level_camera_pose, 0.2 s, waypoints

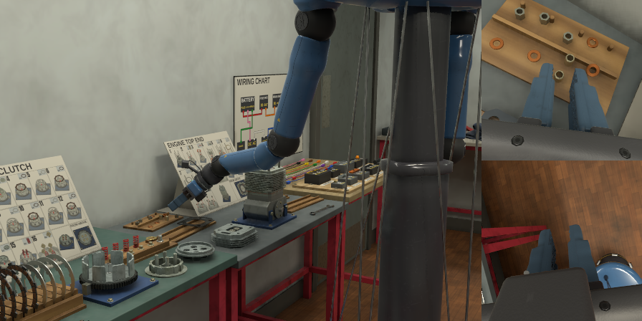R 730 284 2144, 16 86 49, 80 18 -57, 17. L -233 505 2071, -76 64 10, 12 0 99, 20. Base. Camera 1349, 0 17 99, 100 0 0
R683571786516586549580518443017 L442626768424564510512500599020 B500500500

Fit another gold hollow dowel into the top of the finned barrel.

L439628768424564510512500599020
